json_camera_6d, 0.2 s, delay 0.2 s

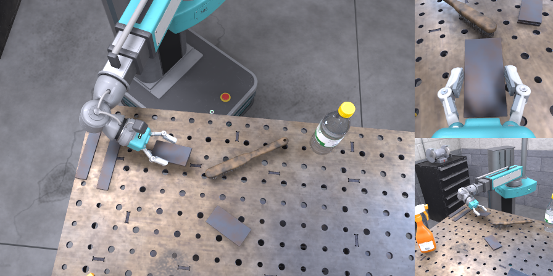R -96 33 962, 87 43 26, -32 88 -36, 50. Camera 956, 0 -38 -92
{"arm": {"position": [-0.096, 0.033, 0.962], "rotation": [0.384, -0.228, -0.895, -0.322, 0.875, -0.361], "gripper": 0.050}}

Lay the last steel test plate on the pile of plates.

{"arm": {"position": [-0.046, 0.079, 0.916], "rotation": [0.247, -0.259, -0.934, -0.435, 0.831, -0.346], "gripper": 0.035}}
